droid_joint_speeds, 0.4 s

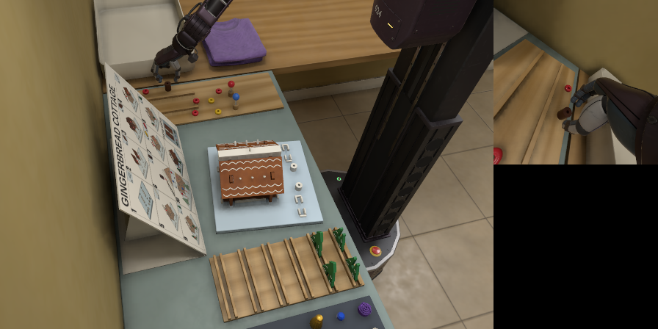R joints 74 34 -114 60 50 -35 75, 630 -259 902, 0 0 -100, 96 -27 0, 34, tips 13 16 105, 20 63 106, 6 63 106, -8 34 55, -18 33 50. Torso joints 802. Base. Camera 702 751 1750, -20 -58 -79, -96 27 5

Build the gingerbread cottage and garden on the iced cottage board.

[-0.09, -0.08, 0.01, -0.18, 0.03, 0.09, -0.05, 0.59, 0.000, 0.004, 0.000, 0.000, -0.002, 0.000, 0.000, 0.000, 0.000, 0.000, 0.000, 0.000, 0.000, 0.000, 0.000, 0.000, 0.000, 0.000, 0.000]
